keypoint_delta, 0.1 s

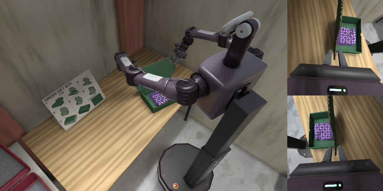R 274 1039 1224, -45 84 -31, -52 4 85, 20. L -39 1039 1037, 48 84 25, 51 -4 -86, 20. Base. Camera 2073, 1 77 64, 100 -1 0

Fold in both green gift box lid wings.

R494510498500499500500499500 L506510503500500500499500500
